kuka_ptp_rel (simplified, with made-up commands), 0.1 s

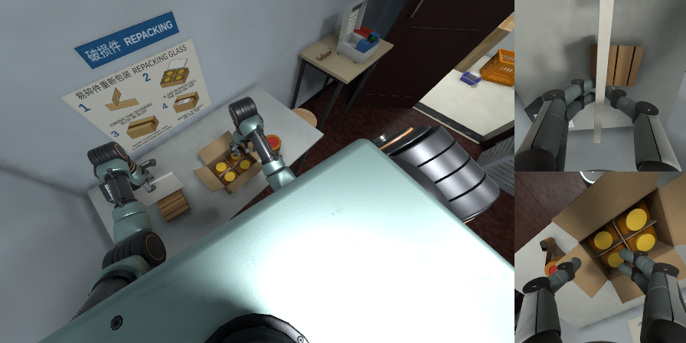R joints 12 -5 102 -4 -112 -70, 474 -214 226, 3 1 -100, 35 94 2, 55, tips 0 -37 146, 12 35 146, -12 35 146. L joints 29 -5 68 -5 -98 3, 571 195 182, 0 0 -100, -100 -2 0, 7, tips 0 12 145, 12 -12 146, -12 -12 146. Torso joints 880. Base. Camera 106 -34 860, 36 -24 -90, -54 -84 0

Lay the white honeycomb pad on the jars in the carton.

R: PTP_REL {A1 -0.05, A2 -0.05, A3 0.11, A4 -0.07, A5 -0.03, A6 -0.03}
R: GRIP(55.1)
L: PTP_REL {A1 -1.75, A2 0.61, A3 4.28, A4 -0.08, A5 -0.46, A6 0.36}
L: GRIP(0.0)
